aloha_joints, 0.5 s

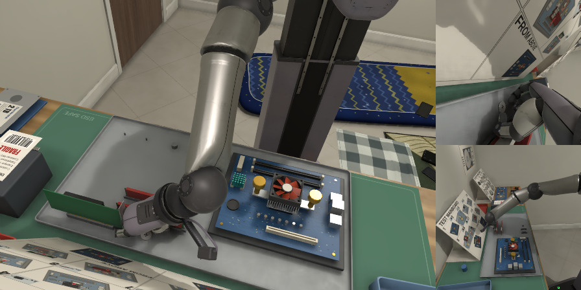R joints 82 32 39 35 91 65 -93, 538 -450 808, -30 -6 -95, 21 -98 0, 15, tips 14 21 90, 14 59 91, 5 37 62, -8 34 55. Torso joints 816. Base. Camera 832 -347 1361, -69 4 -73, 0 100 6
[1.427, 0.551, 0.682, 0.618, 1.586, 1.142, -1.616, 0.18, 0.014, 0.021, 0.090, 0.014, 0.059, 0.091, 0.005, 0.037, 0.062, -0.008, 0.034, 0.055, 0.816, 0.000, 0.000, 0.000]

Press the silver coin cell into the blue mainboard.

[1.393, 0.534, 0.691, 0.567, 1.597, 1.132, -1.635, 0.18, 0.014, 0.021, 0.090, 0.014, 0.059, 0.091, 0.005, 0.037, 0.062, -0.008, 0.034, 0.055, 0.816, 0.000, 0.000, 0.000]
